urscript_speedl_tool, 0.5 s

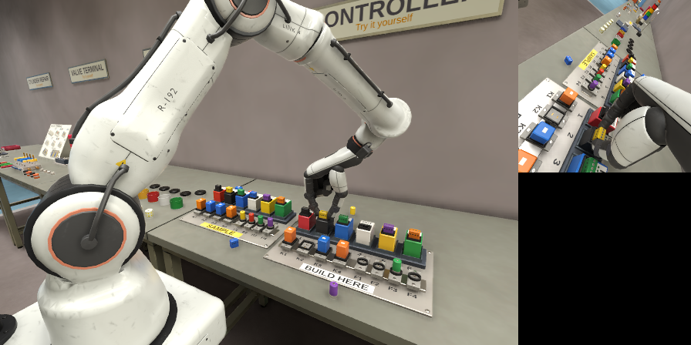R 169 312 665, 1 100 3, -82 -1 58, 7, tips 21 46 176, 22 85 178, 9 64 89, -14 60 80, -31 59 72. Base. Camera 1150, -1 28 96, 100 4 0

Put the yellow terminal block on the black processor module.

speedl(in_tool([-0.002, -0.001, -0.035, 0.00, 0.00, 0.00]), a=5)
rq_move(218)
set_thumb([-0.001, -0.026, 0.000])
set_index([-0.002, 0.025, -0.001])
set_middle([0.000, -0.004, 0.012])
set_ring([0.001, 0.000, 0.008])
set_little([0.000, -0.003, 0.009])
set_base([0.000, 0.000, 0.000])
